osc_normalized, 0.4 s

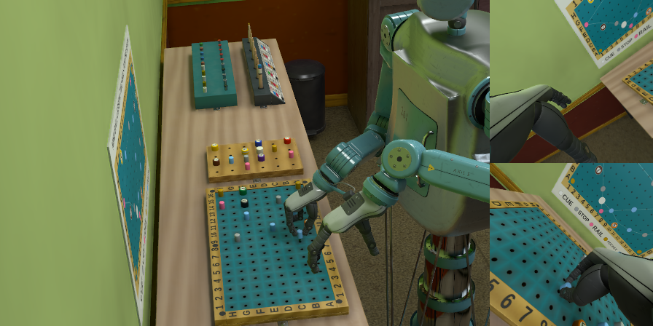R 360 -118 57, 6 -1 -100, 98 -17 6, 3, tips 15 33 124, 16 58 126, 7 45 63. L 416 344 328, 0 0 -100, -100 0 0, 96, tips 15 12 123, 21 -106 124, 4 -106 125. Base. Camera 815 1382 1189, -18 -84 -51, -97 25 -6

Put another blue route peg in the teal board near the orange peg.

[-0.001, 0.000, -0.038, 0.000, 0.000, 0.000, 1.00, 0.000, 0.000, 0.000, 0.000, 0.000, 0.000, 0.000, 0.000, 0.000, 0.000, 0.000, 0.000, 0.000, 0.000, 0.000, -1.00, 0.000, 0.000, 0.000, 0.000, 0.000, 0.000, 0.000, 0.000, 0.000, 0.000, 0.000, 0.000]
